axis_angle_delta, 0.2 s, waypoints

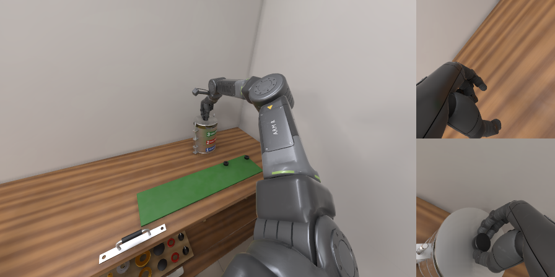R 571 -637 217, 0 0 -100, 88 -47 0, 24, tips 15 25 125, 24 64 126, 6 65 125, -11 42 56, -22 42 51. L 671 226 98, 0 0 -100, -76 65 0, 35, tips 15 -12 124, 15 -81 125, 6 -43 74, -10 -40 66, -21 -39 60. Base. Head -49 31. Camera 86 -70 553, 52 -65 -55, -76 -65 5

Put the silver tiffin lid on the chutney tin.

right position: 0.0 -0.1 -0.3; rotation: -0.55 -0.83 -0.07 0.1; gripper: 1.0; thumb: 0.1 1.2 -0.2; index: -0.1 -0.8 -0.2; middle: 0.1 -0.3 -0.1; ring: 0.0 0.0 0.0; little: 0.1 -0.1 0.1
left position: 0.0 0.0 0.0; rotation: -0.99 -0.09 -0.10 0.1; gripper: 3.6; thumb: 0.0 0.0 0.0; index: 0.0 0.0 0.0; middle: 0.0 0.0 -0.1; ring: 0.0 0.0 0.0; little: 0.0 0.0 0.0
base: 0.0 0.0 0.0
head: 0.1 0.0
